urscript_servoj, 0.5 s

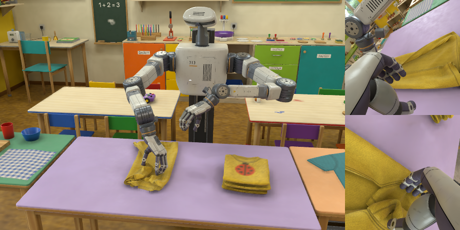R joints 78 18 -78 43 85 -66 -59, 735 -166 39, 15 -34 -93, 26 92 -29, 63, tips 15 9 125, 21 86 126, 4 87 125, -13 87 123, -28 86 110. L joints 77 36 -82 111 65 -44 20, 520 -29 132, 13 -22 -97, -48 84 -26, 49, tips 15 -15 125, 21 -79 125, 4 -79 126, -13 -80 121, -27 -82 110. Torso joints 578. Camera 1933 89 752, -92 -13 -37, -13 99 -1
servoj([1.3623, 0.3152, -1.3629, 0.7515, 1.4917, -1.1437, -1.0218]) # right
rq_move(87) # right
set_thumb([0.015, 0.009, 0.125]) # right
set_index([0.021, 0.086, 0.126]) # right
set_middle([0.004, 0.087, 0.125]) # right
set_ring([-0.013, 0.087, 0.123]) # right
set_little([-0.028, 0.086, 0.110]) # right
servoj([1.3393, 0.6335, -1.4314, 1.9378, 1.1292, -0.7624, 0.3408]) # left
rq_move(124) # left
set_thumb([0.015, -0.015, 0.125]) # left
set_index([0.021, -0.079, 0.125]) # left
set_middle([0.004, -0.079, 0.126]) # left
set_ring([-0.013, -0.080, 0.121]) # left
set_little([-0.027, -0.082, 0.110]) # left
set_torso([0.578])

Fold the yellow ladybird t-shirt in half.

servoj([1.3048, 0.4301, -1.2499, 0.8671, 1.5857, -1.0797, -1.0706]) # right
rq_move(67) # right
set_thumb([0.015, 0.003, 0.124]) # right
set_index([0.021, 0.089, 0.125]) # right
set_middle([0.004, 0.089, 0.125]) # right
set_ring([-0.013, 0.090, 0.122]) # right
set_little([-0.028, 0.092, 0.109]) # right
set_ring([-0.013, -0.079, 0.122]) # left
